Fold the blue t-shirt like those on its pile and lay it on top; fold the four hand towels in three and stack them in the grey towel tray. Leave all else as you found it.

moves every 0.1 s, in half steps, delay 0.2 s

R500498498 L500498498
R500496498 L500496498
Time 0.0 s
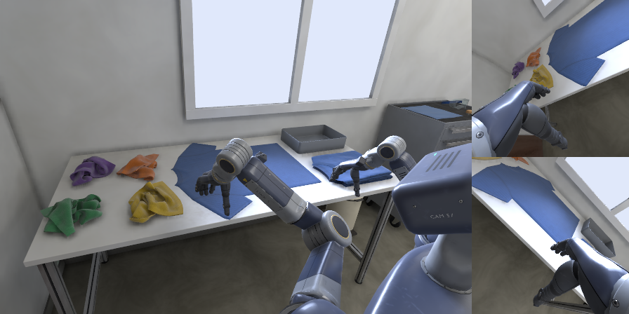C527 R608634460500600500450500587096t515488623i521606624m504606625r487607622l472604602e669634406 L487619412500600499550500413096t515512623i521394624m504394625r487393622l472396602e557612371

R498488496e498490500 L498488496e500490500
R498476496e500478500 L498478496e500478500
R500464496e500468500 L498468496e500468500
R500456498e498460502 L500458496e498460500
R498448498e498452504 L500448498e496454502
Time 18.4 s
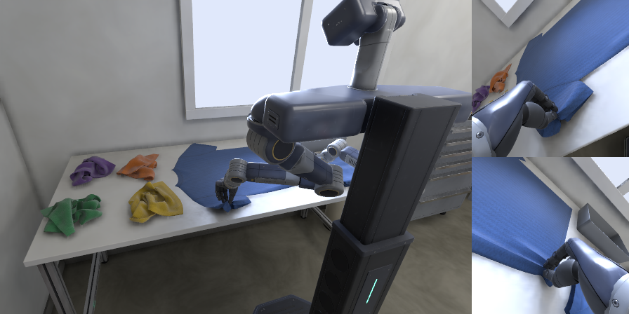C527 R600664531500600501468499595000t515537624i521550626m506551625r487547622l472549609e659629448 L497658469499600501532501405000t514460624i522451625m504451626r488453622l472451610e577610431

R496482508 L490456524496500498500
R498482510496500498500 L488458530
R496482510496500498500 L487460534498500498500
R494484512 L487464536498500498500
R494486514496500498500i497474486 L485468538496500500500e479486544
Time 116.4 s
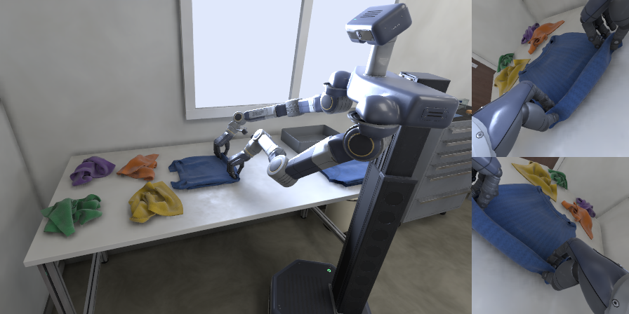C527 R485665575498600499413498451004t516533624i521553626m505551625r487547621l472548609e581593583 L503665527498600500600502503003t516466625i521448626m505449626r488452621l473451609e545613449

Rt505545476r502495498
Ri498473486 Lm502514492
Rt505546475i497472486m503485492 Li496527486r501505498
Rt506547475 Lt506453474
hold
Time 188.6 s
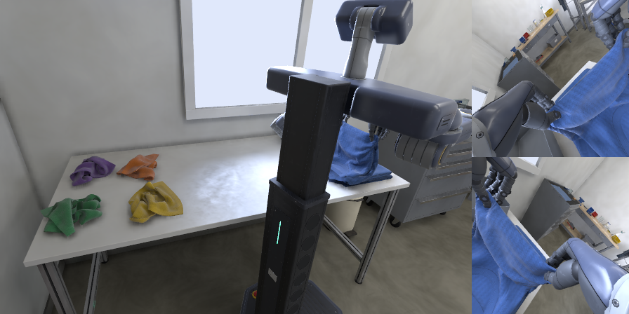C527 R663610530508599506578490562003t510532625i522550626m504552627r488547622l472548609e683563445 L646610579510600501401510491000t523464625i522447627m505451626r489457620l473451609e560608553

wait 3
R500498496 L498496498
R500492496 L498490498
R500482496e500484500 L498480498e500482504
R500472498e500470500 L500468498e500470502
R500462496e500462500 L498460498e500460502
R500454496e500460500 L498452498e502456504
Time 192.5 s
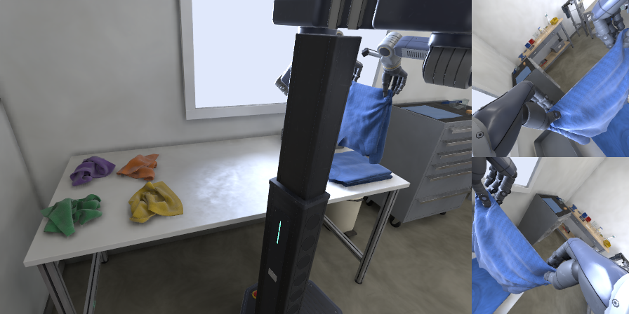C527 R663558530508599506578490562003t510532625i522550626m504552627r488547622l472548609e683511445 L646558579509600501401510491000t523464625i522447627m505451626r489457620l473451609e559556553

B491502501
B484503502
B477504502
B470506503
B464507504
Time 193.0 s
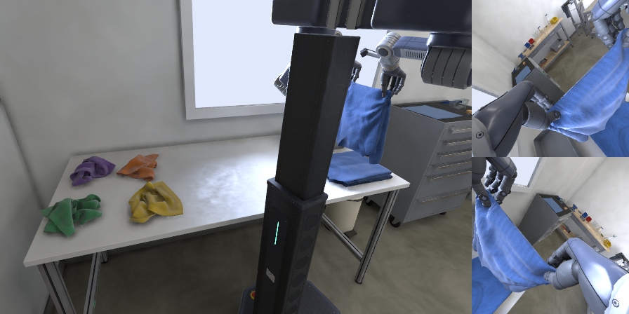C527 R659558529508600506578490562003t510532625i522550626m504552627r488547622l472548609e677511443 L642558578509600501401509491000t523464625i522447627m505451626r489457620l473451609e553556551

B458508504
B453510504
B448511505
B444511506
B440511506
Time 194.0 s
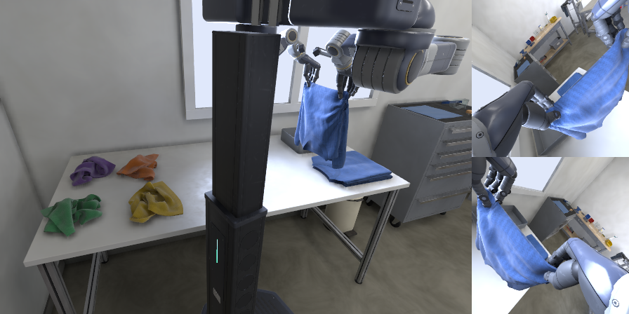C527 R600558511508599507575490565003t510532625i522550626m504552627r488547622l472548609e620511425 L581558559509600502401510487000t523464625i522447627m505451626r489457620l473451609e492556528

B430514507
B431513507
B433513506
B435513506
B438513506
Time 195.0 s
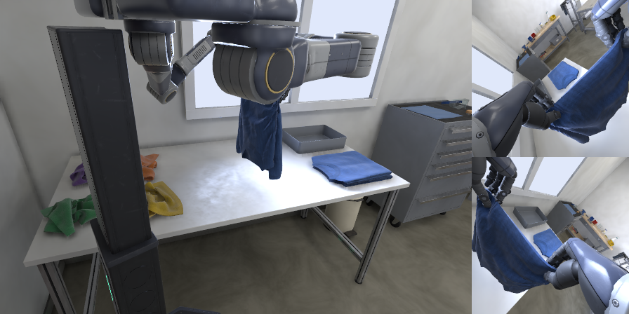C527 R529558485508599507572490569003t511532625i522550626m504552627r488547622l472548609e554511401 L507558533509600502402510482000t523464625i522447627m505451626r489457620l473451609e421556498

B467506503
B473505503
B479504502
B486503501
B493502501
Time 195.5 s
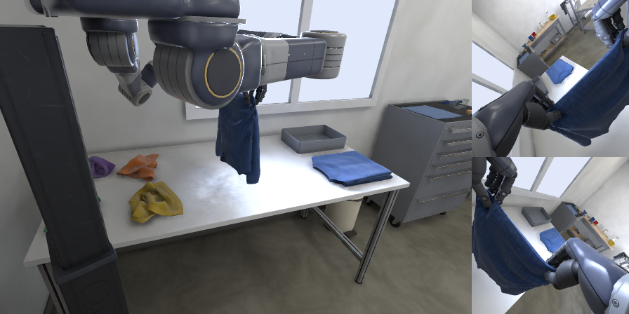C527 R510558477507599507571490570003t511532625i522550626m504552627r488547622l472548609e538511394 L488558525509600502402510481000t523464625i522447627m505451626r489457620l473451609e404556489

hold
hold
hold
hold
hold
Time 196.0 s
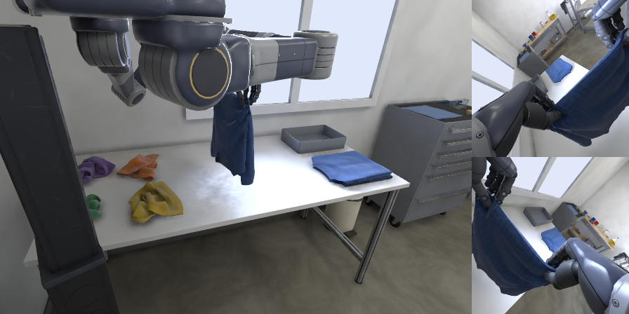C527 R508558477507599507571490570003t511532625i522550626m504552627r488547622l472548609e537511394 L485558524509600502402509481000t523464625i522447627m505451626r489457620l473451609e402555489

hold
hold
hold
hold
R500500496 L500498496
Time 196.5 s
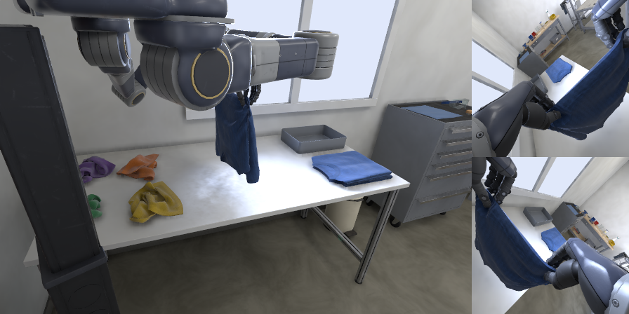C527 R507558477507599507571490570003t511532625i522550626m504552627r488547622l472548609e536511394 L485558524509600502402510481000t523464625i522447627m505451626r489457620l473451609e402556488

R500498496
L498498496
hold
hold
hold
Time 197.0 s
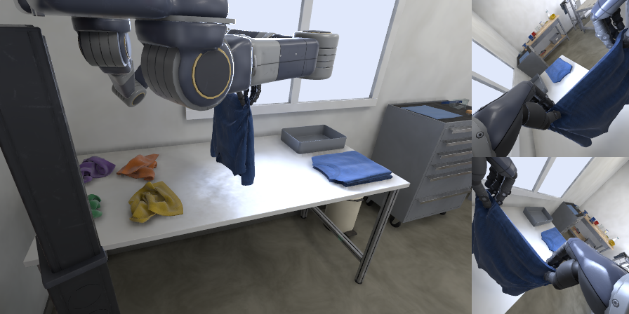C527 R508558477507599507571490570003t511532625i522550626m504552627r488547622l472548609e536511394 L485558524509600502402510481000t523464625i522447627m505451626r489457620l473451609e402556488

hold
hold
hold
hold
hold
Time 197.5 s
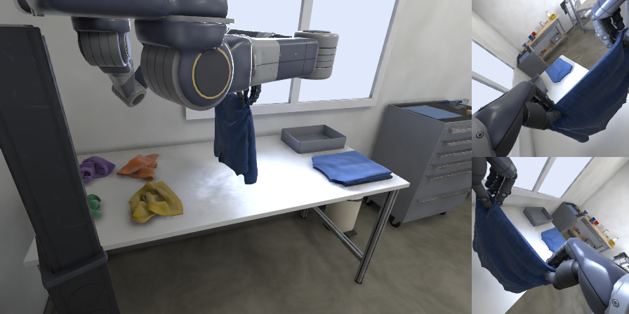C527 R508558477507599507571490570003t511532625i522550626m504552627r488547622l472548609e536511394 L485558524509600502402510481000t523464625i522447627m505451626r489457620l473451609e402556488

hold
hold
hold
hold
hold
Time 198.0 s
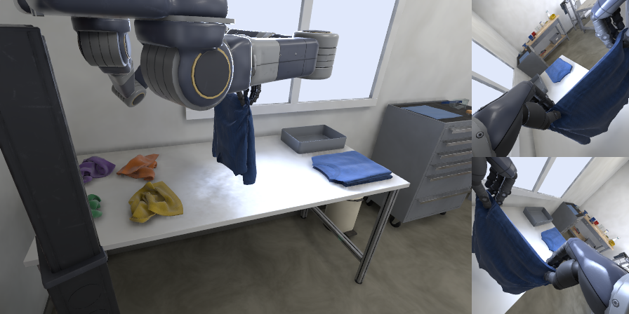C527 R508558477507599507571490570003t511532625i522550626m504552627r488547622l472548609e536511394 L485558524509600502402510481000t523464625i522447627m505451626r489457620l473451609e402556488

hold
hold
hold
hold
hold
hold
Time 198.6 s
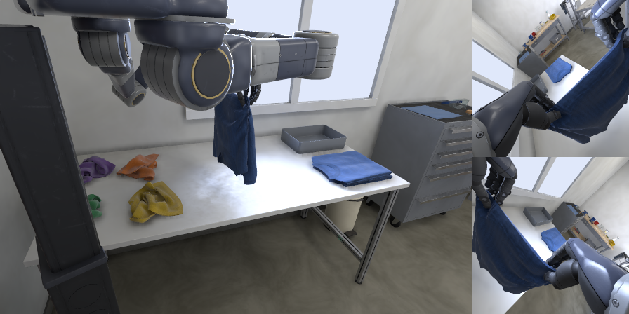C527 R508558477507599507571490570003t511532625i522550626m504552627r488547622l472548609e536511394 L485558524509600502402510481000t523464625i522447627m505451626r489457620l473451609e402556488

R498500496
R490500492 L490498494
R482502488 L480498492500502500500
R470504486 L472500488500504498500
R460506483502502498500 L466504487500506498500
R454508481 L460508485
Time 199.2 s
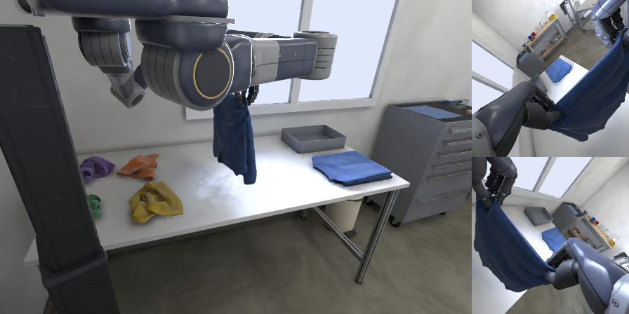C527 R504558475507599507571490570003t511532625i522550626m504552627r488547622l472548609e535511395 L482558522510599502402510482000t523464625i522447627m505451626r489457620l473451609e400557487

R452510481e484504518 L458510483502506498500
R454512481e482500518 L458512483502506498500
R454514481 L458512485500506500500
R456516479500502498500 L460514485500506500500
R456516481 L460516485500506498500
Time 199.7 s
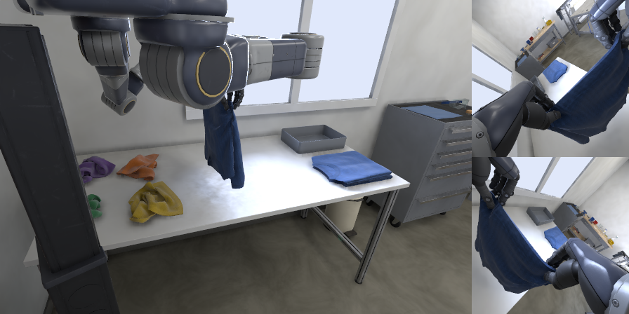C527 R491562471508599508572489569003t511532625i522550626m504552627r488547622l472548609e530512400 L471562519512599502402512487000t523464625i522447627m505451626r489457620l473451609e394563480

R458516481502500500500 L460516485500506498500
R458516481502500500500 L460516485500506500500
R456520481e476508518 L460518483500506500500
R456522479502500498500e472504520 L460522483500506498500
R454524479 L456524483500506498500
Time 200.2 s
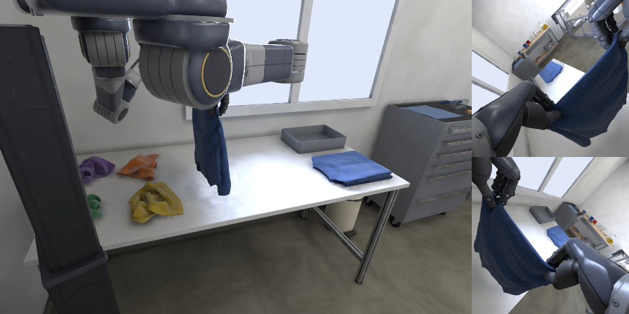C527 R479567467509599509572487568003t511533625i522550626m504552627r488547622l472548609e524516406 L460567515513599501401513493000t523463625i522446627m505451626r489457620l473451609e390568472

R452526479 L456526483502506500500e483518464
R456530481 L460530483502506500500e485516464
R464532483500498498500 L466532485500506500500
R478534486 L478532490
R492534492502500500500 L490534494500504500500
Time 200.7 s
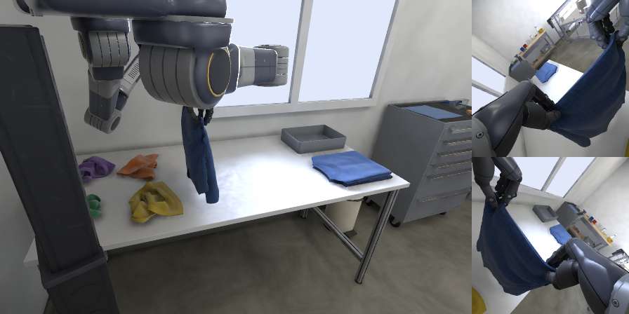C527 R467575463510599510572486568003t511533625i522550626m504552627r488547622l472548609e515520411 L450575511515599501401515498000t523463625i522446627m505451626r489457620l473451609e386574461

R510538500502502500500 L508538500500502500500
R524540506 L524538506500498500500
R534538507500502500500e518512488 L532538509
R538536507e518508488 L536536509502498500500
R536536509500502502500e520510486 L534534509502498500500
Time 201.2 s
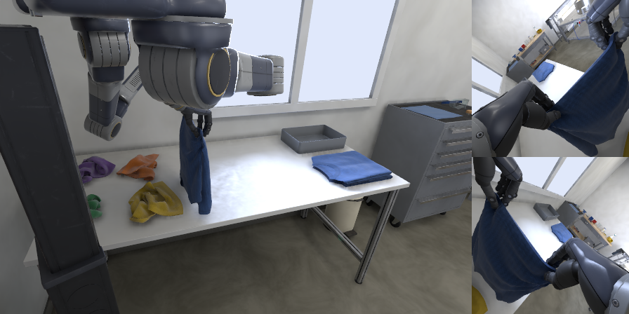C527 R470585464511599510572485567003t511533625i522550626m504552627r488547622l472548609e516526409 L453586513515599500401515498000t523463625i522446627m505451626r489457620l473451609e390577457

R536534509 L532532509500498502500
R538532509498502500500 L534530509500498502500
R538532509 L536528511502496502500
R538530509500500502500 L536528511
R540528509500500502500 L536528509
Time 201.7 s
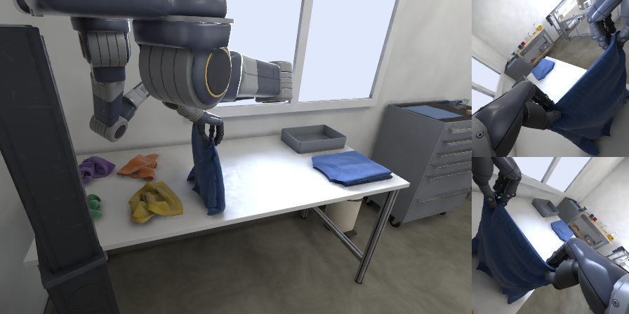C527 R480595467511599509574486566003t511533625i522550626m504552627r488547622l472548609e520529406 L463595516513599500401513496000t523463625i522446627m505451626r489457620l473451609e394578458

R542530509500502502500e516506486 L538528509500498502500
R542530509 L536528511500496502500
R540528511498502500500 L536526511
R540528509 L536526511502498500500
R540528509500502502500 L536528511502498502500
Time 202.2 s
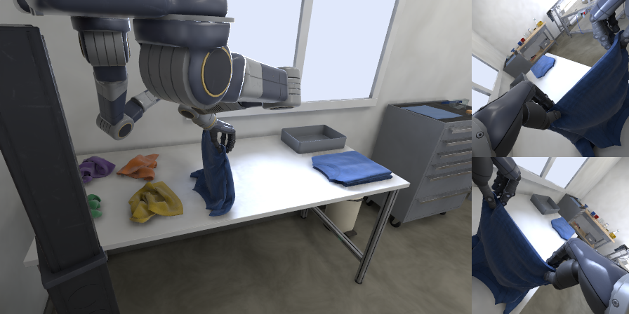C527 R491603471509599508575488566003t511533625i522550626m504552627r488547622l472548609e524532402 L473604520512599500401512494000t523463625i522446627m505451626r489457620l473451609e398577462

R540530509 L536528511
R542528509500502500500e506506494 L538526511502498500500
R542528509500504500500e504504496 L538526511e514490524
R540526511 L536526511500498500500
R540528511500502502500 L536524511500498502500
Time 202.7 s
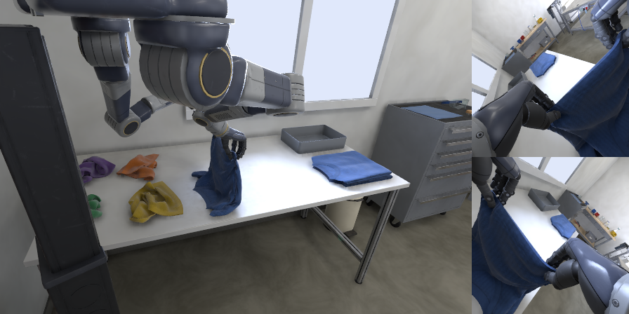C527 R501612475509599507576489564003t510533625i522550626m504552627r488547622l472548609e526534400 L484612524511599501401511493000t523463625i522446627m505451626r489457620l473451609e402576467

R540526509 L536522509
R538522507500502500500 L532520509502498500500
R530518506500502500500 L524516508
R520512504500502500500 L518512504500498500500
R512504500
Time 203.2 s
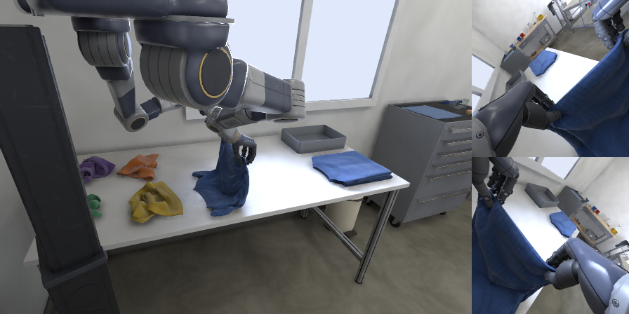C527 R510619478508600506577490563003t510533625i522550626m504552627r488547622l472548609e526538398 L493619527510599501401510491000t523463625i522446627m505451626r489457620l473451609e408573472

hold
L498496498
hold
hold
hold
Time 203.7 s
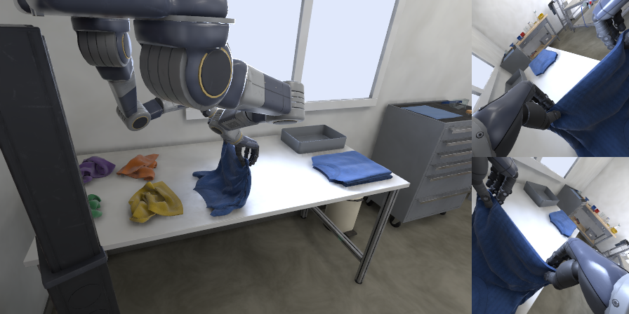C527 R512619479508600506578490562003t510533625i522550626m504552627r488547622l472548609e526538398 L494620527510600501401510491000t523463625i522446627m505451626r489457620l473451609e409573473

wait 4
Re504500502 Le498506506
R502496496
Re506506500 Le498514506
Re508510498 Le498518508
Re508514498 Le498522508
Re508512498 Le498520508
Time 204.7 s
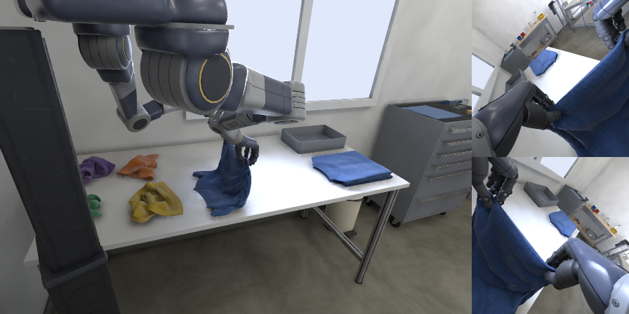C527 R512620479508600506578490562003t510533625i522550626m504552627r488547622l472548609e527540398 L494620527510599501401510491000t523463625i522446627m505451626r489457620l473451609e408576474

Re508514498 L498494498e498522510
Re510516498 Le498524512
Re510518498 Le498528512
Re510518498 Le498528512
Re508518498 Le498528514
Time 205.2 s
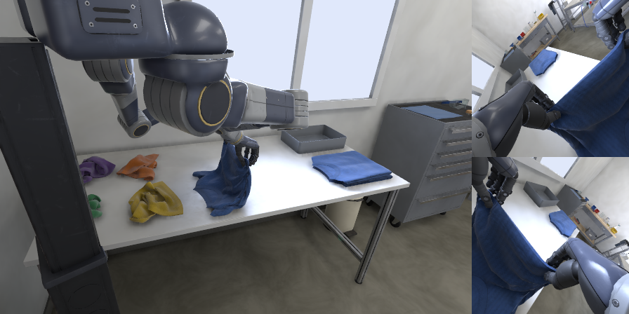C527 R512619479508600506578490562003t510533625i522550626m504552627r488547622l472548609e530544398 L495619527510599501401510491000t523463625i522446627m505451626r489457620l473451609e407583476

Re508520498 Le498528516
Re508520498 Le500528516
Re506520498 Le500528516
R500496498e506522498 L498494496e500526516
Re506522498 Le500526516
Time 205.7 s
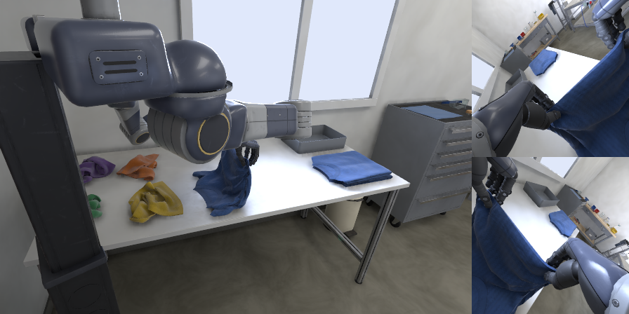C527 R512619478508600506578490562003t510533625i522550626m504552627r488547622l472548609e532549397 L494619528510599501401510491000t523463625i522446627m505451626r489457620l473451609e407592479

Re506520498 Le502526516
Re506520498 Le502526516
Re504520498 Le502524518
R500498496e504522498 Le502524518
Re504522498 Le502522518
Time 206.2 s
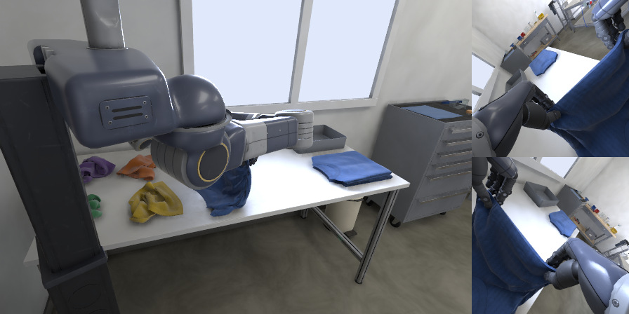C527 R512619479508600506578490562003t510533625i522550626m504552627r488547622l472548609e534555397 L494619527510599501401510491000t523463625i522446627m505451626r489457620l473451609e407599483

Re502520498 L498498496e502522516
Re502520498 Le504520516
Re502518498 Le504516514
Re500514500 Le502512512
R500500496e500512500 Le502510510
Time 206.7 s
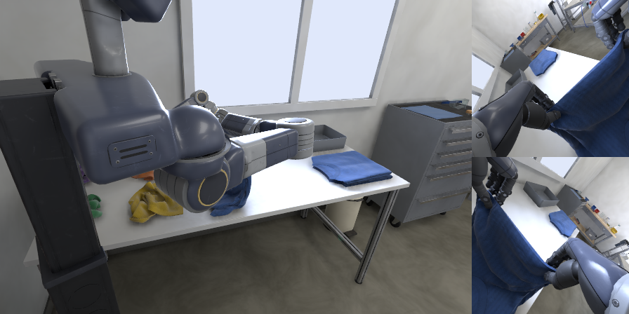C527 R512619479508600506578490562003t510533625i522550626m504552627r488547622l472548609e534560396 L495619527510599501401510491000t523463625i522446627m505451626r489457620l473451609e408606487

Re500512500 Le502510508
hold
Re500508500 Le502506504
L496500498
hold
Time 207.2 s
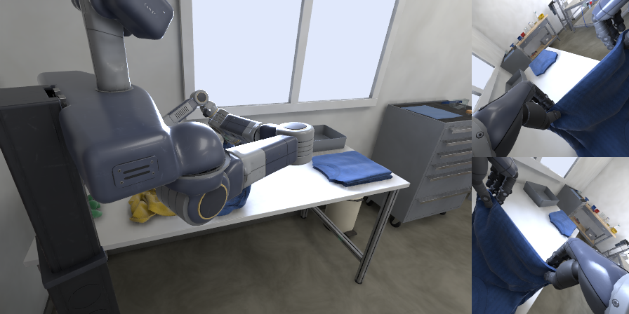C527 R512619479508600506578490562003t510533625i522550626m504552627r488547622l472548609e535563396 L495619527510599501401510491000t523463625i522446627m505451626r489457620l473451609e408608489

hold
hold
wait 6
R506506498 L502504498
R512512502 L510510500
R520518504500502502500 L516518504500500502500
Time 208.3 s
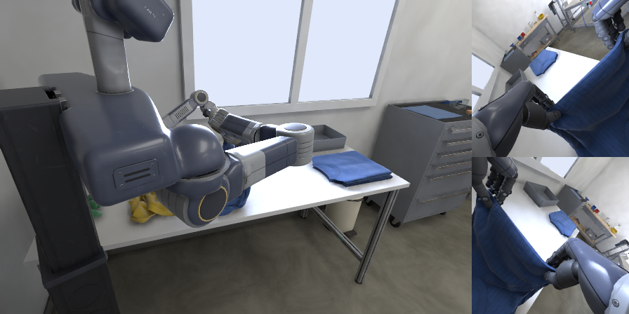C527 R512620479508600506578490562003t510533625i522550626m504552627r488547622l472548609e535563396 L495620528510599501401510491000t523463625i522446627m505451626r489457620l473451609e408608489

R526524504 L522524506500500504500
R528528506498502502500 L524526508
R530530508 L526528508502500502500
R528532508500502502500 L526528508502500502500
R528532506500502502500 L528528508500500504500
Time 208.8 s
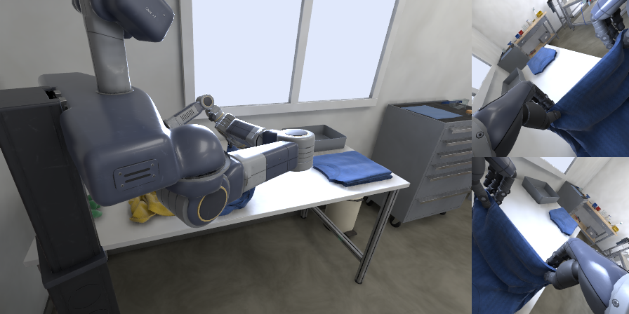C527 R519626481506600505579492561003t510532625i522550626m504552627r488547622l472548609e535567395 L501627530508600501401508491000t523463625i522446627m505451626r489457620l473451609e413608489

R530532506e500512500 L528528508
R530532506498502502500 L526530508500500502500
R528530508 L526530508502500502500
R526532508 L526528508502500502500
R528534506500500502500 L526528508500500504500
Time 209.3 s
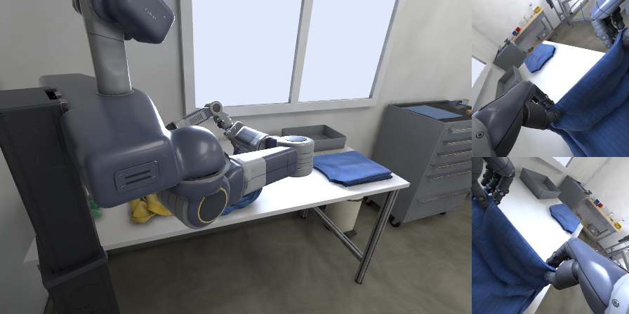C527 R526635484504600503580495560003t510532625i522550626m504552627r488547622l472548609e535571395 L509635533505600501401505491000t523463625i522446627m505451626r489457620l473451609e420608490

R528534504498502502500 L526528508
R528532506498502502500 L526530506500498502500
R526534506 L526532508502498502500
R528534506500502502500 L526530508502500504500
R528534506498502502500 L524530506
